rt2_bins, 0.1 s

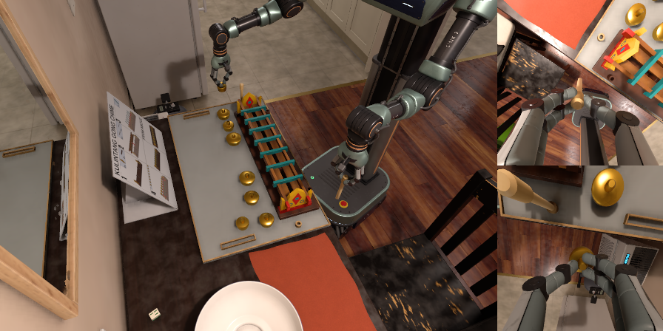R 467 -507 854, 0 0 -100, 99 -17 1, 4, tips 0 -10 145, 12 11 146, -12 10 146. L 542 258 968, 0 0 -100, 18 -98 -1, 6, tips 0 12 145, 12 -12 146, -12 -11 146. Base. Camera 1175 560 1800, -40 -49 -77, -78 63 0

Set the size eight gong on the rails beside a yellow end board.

0 128 128 128 128 128 128 255 128 128 128 128 128 128 128 128 128 128 128 128 128 128 128 255 128 128 128 128 128 128 128 128 128 124 127 121
